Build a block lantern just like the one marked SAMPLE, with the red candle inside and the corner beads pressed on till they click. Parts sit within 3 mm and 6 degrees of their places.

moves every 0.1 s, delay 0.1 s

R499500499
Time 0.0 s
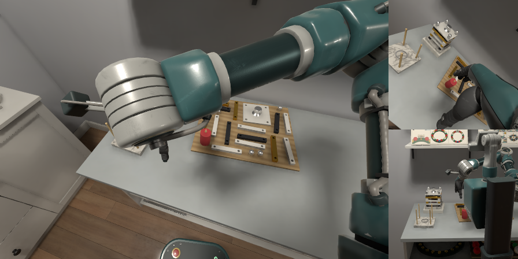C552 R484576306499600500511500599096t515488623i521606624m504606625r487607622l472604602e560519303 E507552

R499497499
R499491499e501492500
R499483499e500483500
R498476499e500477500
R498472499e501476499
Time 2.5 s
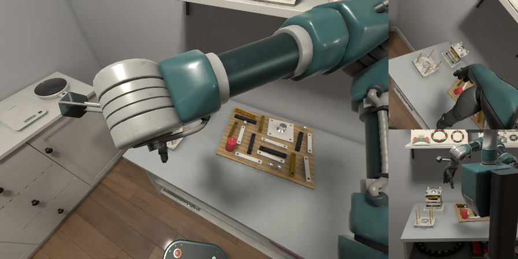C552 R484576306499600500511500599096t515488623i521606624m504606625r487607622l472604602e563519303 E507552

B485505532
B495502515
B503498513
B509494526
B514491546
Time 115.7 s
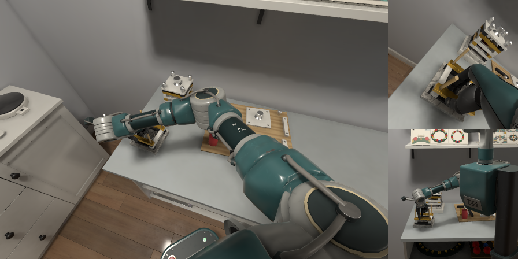C554 R436648350497600500535501594013t515532625i521560627m505559625r490540566l479539560e509580327 E474554

hold
hold
Rt499502499i500499499m499499500
Rt500501500
Rt500499500i500501500m500501500
hold
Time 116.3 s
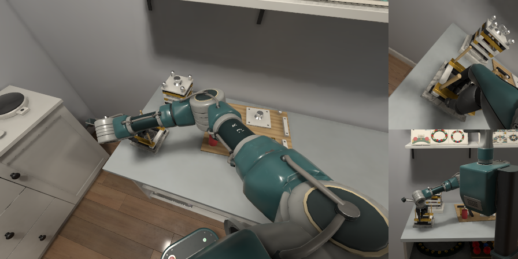C554 R436649350497600500535501594015t515531625i521561626m505560626r490540566l479539560e509581327 E474554

Rt500499499i499502500m501502499
R500498499t500498500i499502500m500502500
R500489499t500495500i499507500m500506500
R500477500t500495500i502507499m500507500
R499465500i503505499m501505500e502481507
R499459499t500499499
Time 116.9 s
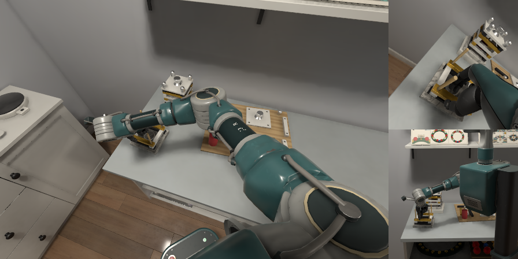C554 R436645350497600500535501594026t515526625i520567626m505566625r490540566l479539560e510580327 E474554

R499456499i502500500
R500459499
R499464499
R499473499e498485503
R499485499
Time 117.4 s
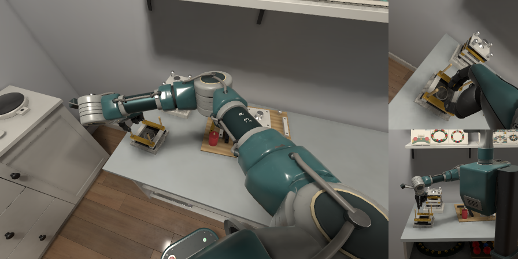C554 R436624350497600500535501594029t515525624i524569626m506568625r490540566l479539560e511570331 E474554

hold
hold
R500500499
hold
R503494501
R510484504
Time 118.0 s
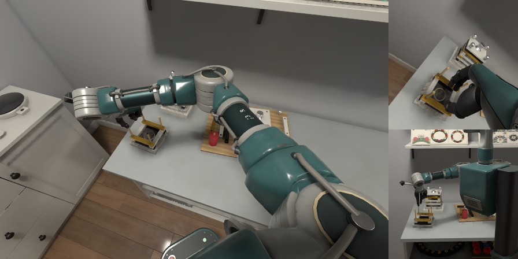C554 R436621350497600500535501594029t515525624i524569626m506568625r490540566l479539560e511567331 E474554

R522484511500499499500
R536496519500498499500
R546508525500497499500e547500507
R550512527500497499500e550499505
R550511526500497499500e550498502
